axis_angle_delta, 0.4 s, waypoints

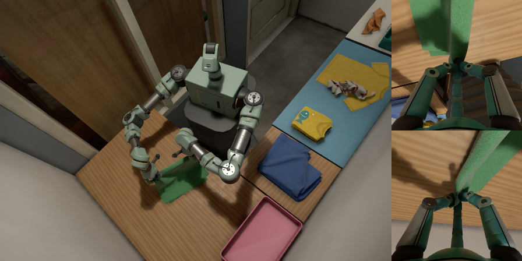R 573 -134 927, 9 4 -99, 49 87 8, 5, tips 0 -9 147, 10 5 146, -8 7 146. L 353 -11 926, 1 0 -100, 1 -100 0, 1, tips 0 15 145, 5 -3 145, -4 -1 147. Base. Camera 674 439 2204, -32 -35 -88, -50 85 -16

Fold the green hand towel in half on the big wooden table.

right position: -0.4 -1.1 -1.1; rotation: 0.43 0.90 -0.06 0.3; gripper: 3.1; thumb: 0.0 2.9 -1.9; index: -3.2 -1.8 -2.7; middle: 3.0 -2.0 -2.7
left position: -0.3 -0.9 -1.1; rotation: 0.13 0.71 -0.69 0.5; gripper: 3.2; thumb: 0.0 -2.5 -1.5; index: -2.8 1.6 -2.6; middle: 3.5 1.9 -3.3
base: 0.0 0.0 0.0
